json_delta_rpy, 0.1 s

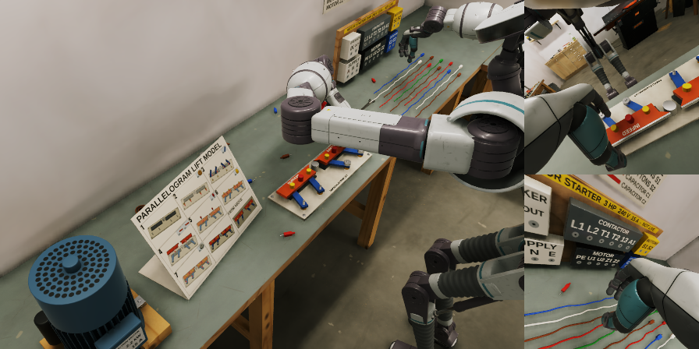R 663 -741 153, 0 0 -100, 77 -63 0, 38, tips 21 28 154, 34 87 154, 9 87 154. L 620 -55 105, 0 1 -100, 100 1 0, 57, tips 21 -3 153, 22 -105 155, 8 -54 93. Base. Camera -24 1159 1085, 48 -57 -67, -77 -64 0

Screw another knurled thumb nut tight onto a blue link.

{"left": {"position": {"x": 11.4, "y": 10.7, "z": -0.3}, "rotation": {"roll": 0.5, "pitch": 0.1, "yaw": 7.5}, "grip": 0.37, "thumb": {"thumb_x": 0.0, "thumb_y": -3.0, "thumb_z": -0.1}, "index": {"index_x": 0.0, "index_y": 3.8, "index_z": -0.3}}}
